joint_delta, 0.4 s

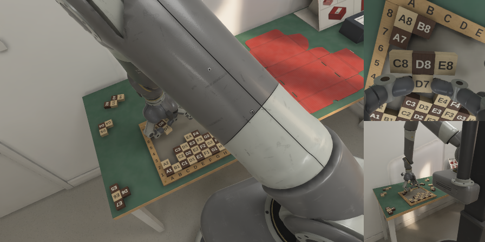R joints -41 45 -23 114 24 32 53, 511 174 66, 1 -2 -100, 41 -91 2, 21, tips 0 -26 159, 30 94 176, 0 19 161, -30 95 176. Torso joints 818. Base. Camera 43 188 775, 55 -9 -83, -33 -94 -12

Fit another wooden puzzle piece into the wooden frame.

R525541471456543526571486t500508497i500500500m500488494r500500500
